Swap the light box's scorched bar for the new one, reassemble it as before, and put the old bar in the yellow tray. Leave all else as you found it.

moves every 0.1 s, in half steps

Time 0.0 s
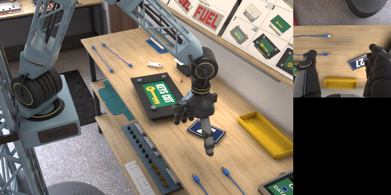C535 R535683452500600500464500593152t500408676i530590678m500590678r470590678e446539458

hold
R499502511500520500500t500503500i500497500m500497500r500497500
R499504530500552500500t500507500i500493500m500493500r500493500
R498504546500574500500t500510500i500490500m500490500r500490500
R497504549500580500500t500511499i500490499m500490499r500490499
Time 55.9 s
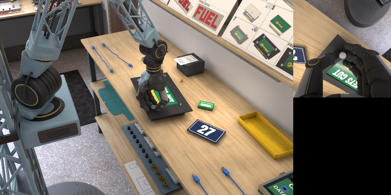C535 R500700517500600500412500548020t500479675i530515677m500523679r470513676e446537474

R499500502500400500500t500506498m500491497
R499500502500420500500t500503499m500495499
Rt500501500i500499500m500499500r500499500
R498500499500504500500t500500499i500499500m500501500r500499500
R497500501500526500500t500499500i500501500r500501500
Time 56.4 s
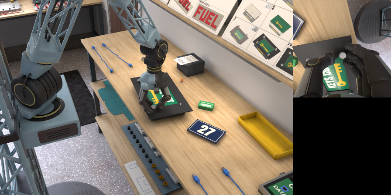C535 R500699517500600500400500496022t500478676i530515677m500524679r470514676e449539468

R498500499500546500500i500502500m500501500
R499500497500574500500t500499500m500502500r500502500
R498500499500594500500t500496500i500505500m500505500r500505500
R498500499500600500500t500494500i500508501m500504499r500509501
R498500499500598500500t500494500i500508501m500502499r500509501
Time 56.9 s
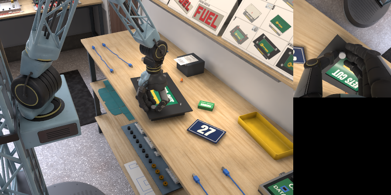C535 R499700517500600500417500556029t500475676i530518677m500527679r470517676e446536476

R500498500500596500500t500498500m500499499r500507501
R500500500500596500500i500503501r500504501
R498500499500596500500
R497498501500596500500m500499500
R499498502500594500500r500501500
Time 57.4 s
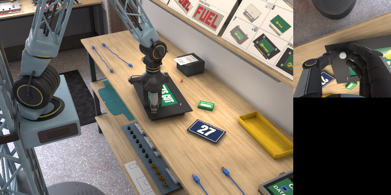C535 R499699517500600500504500600032t500472676i530526678m500527678r470525678e442534485

R500500500500594500500
R498500499499596502500
R497500501499596502500
R499500502500594500500
R499500502500592500500
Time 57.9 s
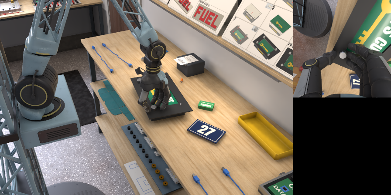C535 R499700517500600500581500559032t500472676i530526678m500526678r470526678e440534492

R499500502500592500500
R501500503500592500500
R501500503500592500500
R500500500500592500500
R500500500500592500500
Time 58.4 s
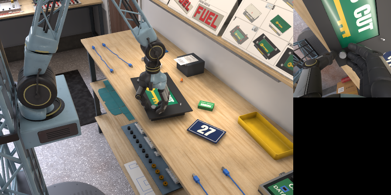C535 R499700517500600500597500475032t500472676i530526678m500526678r470526678e438534499

R502500501499592502500
R501500503499594502500
R502502501498596499500
R500500500498596499500e495500520
R502500501500596500500
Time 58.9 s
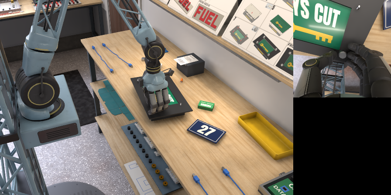C535 R499700518500600500540500409032t500472676i530526678m500526678r470526678e436534505

R503500499500596500500
R502500501500596500500t500501500i500499500m500499500r500499500
R500500500500596500500t500505500i500495500m500496500r500496500
R501500498500596500500m500495500r500495500
R501500498500576500500t500505500i500495500m500495500r500495500
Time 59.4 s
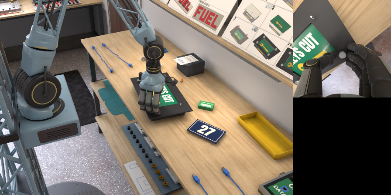C535 R500700517500600500460500408028t500474676i530523678m500525678r470524678e434535512

R500500500500538500500t500505500i500496500m500499500r500495500
Rt500502499i500499499m500499499r500500499
Rt500506498i500498499m500497499r500499499
Rt500510496i500496498m500493498r500497498
R500500500500482500500t500510496
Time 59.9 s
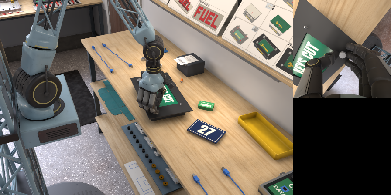C535 R500700517500600500438500422022t500478675i530518677m500523678r470520677e434535514

R500500500500444500500t500511496i500495499m500492498r500496499
R498498499500414500500m500491498r500497500
R498498499500404500500t500509497
R498498499500404500500t500509497m500490497r500498500
R498498499500404500500t500510497i500499500
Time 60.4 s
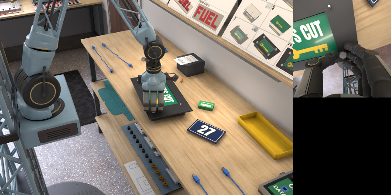C535 R499700518499600500506500400020t500480675i530514676m500523678r470515676e436534508

R498498499501404498500
R499498497501404498500m500489497r500499500
R499498497500404500500i500499500
R499500497500404500500t500508497
R501498498500404500500t500507497i500501500m500490497r500501500
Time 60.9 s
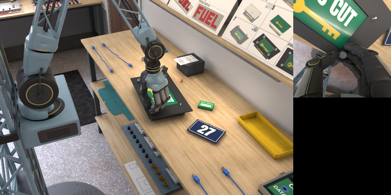C535 R499700517500600500583500444020t500480675i530513676m500523679r470514676e437534501

R501498498500404500500t500506498m500492498
R501500498500404500500i500502501m500491498r500502501
R501500498500404500500t500506498
R501498498500404500500t500507498m500491497
R500500500502404501500
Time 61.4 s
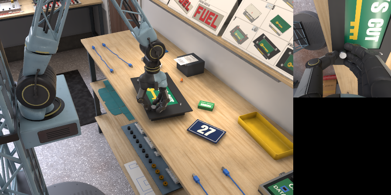C535 R499700517500600499597500523021t500479675i530514677m500523679r470516677e439533495

R500500500502404501500t500506498
R501500498500406500500t500505498m500493498
R500498500500406500500t500504499i500501500r500501500
R500498500500404500500
R501500498500404500500
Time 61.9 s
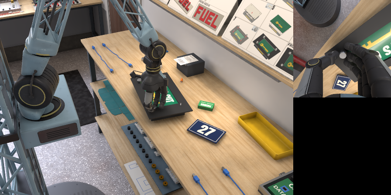C535 R499700517500600500542500591021t500479676i530515677m500523679r470516677e441534488

R500500500500404500500e512506466
R500500500500404500500
R500500500500404500500
R500500500500404500500
R500500500500404500500
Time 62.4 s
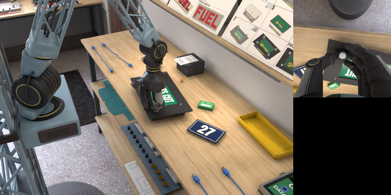C535 R500700517500600500446500584021t500478676i530516677m500523679r470517677e444535479

R500500500500404500500m500493498
R500500500500402500500
R500500500500400500500
R499500502500400500500m500494498
R499500502500432500500t500502499m500497499
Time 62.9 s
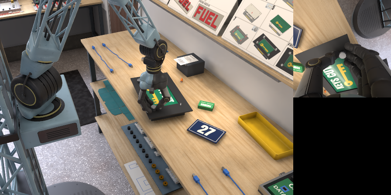C535 R500700517500600500400500506021t500478676i530516677m500522679r470517677e448538469

R498498499502478501500t500500499m500501500
R498500499500512500500t500499500i500501500r500501500
R500500500500530500500m500501500
R500500500500556500500t500499500i500502500m500501500r500502500
R499498497500584500500t500498500i500503500m500502500r500503500
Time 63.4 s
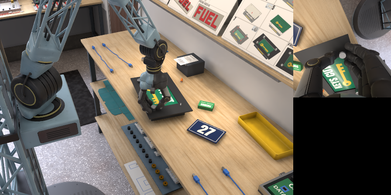C535 R500700517500600500402500519024t500477676i530516677m500524679r470518677e448538470

R498498499500596500500t500494499i500507500m500506499r500506500
R497500501500598500500t500495500i500508501m500505500r500506501
R498500499500598500500t500497500m500502500r500505501
R498500499500596500500i500504501m500498500r500504501
R498500499500596500500
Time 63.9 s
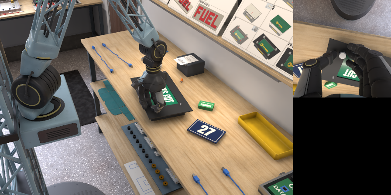C535 R499699517500600500456500590033t500472676i530525678m500528679r470524678e444535480

R500500500500596500500
R500498500500596500500
R499500502500594500500
R497500501500594500500
R497500501500596500500
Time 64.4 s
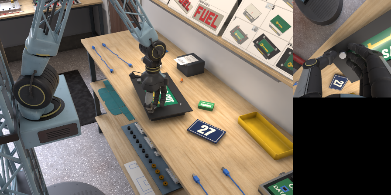C535 R499700517500600500544500590031t500472676i530525678m500527678r470526678e441534489

R499500502500596500500
R500500500500592500500
R500500500500592500500
R499500502500592500500
R501500503500592500500
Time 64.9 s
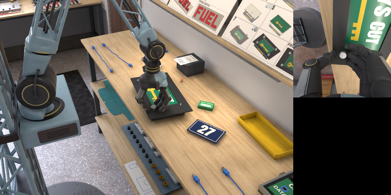C535 R499700517500600500597500522031t500472676i530525678m500527678r470526678e439534496

R501500503500592500500
R500500500500592500500
R500500500500592500500
R501500503500594500500
R502500501500594500500e496500518
